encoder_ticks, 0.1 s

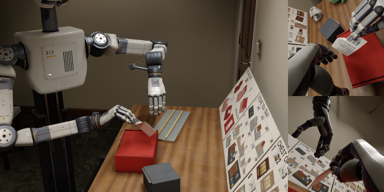R joints 32 18 -81 104 -81 -34 111, 451 173 188, 62 69 -37, 25 28 93, 0, tips 15 46 122, 22 52 125, 4 46 124, -12 47 120, -28 49 110. L joints 43 76 -44 126 76 -66 13, 442 284 210, -12 6 -99, -83 54 13, 76, tips 15 -1 124, 21 -92 126, 4 -92 125, -13 -93 122, -28 -94 107. Torso joints 772. Base. Camera 1547 -541 786, -76 54 -35, 58 81 -2
2413,2257,1130,3228,1125,1656,3310,0,15,46,122,22,52,125,4,46,124,-12,47,120,-28,49,110,2533,2917,1543,3476,2910,1296,2198,76,15,-1,124,21,-92,126,4,-92,125,-13,-93,122,-28,-94,107,772,0,0,2048

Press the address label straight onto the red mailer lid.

2414,2258,1130,3228,1124,1656,3312,0,22,61,115,20,33,115,5,42,122,-12,47,120,-28,49,110,2534,2915,1542,3476,2910,1295,2198,77,15,-1,124,21,-92,126,4,-92,125,-13,-93,122,-28,-95,107,772,0,0,2048
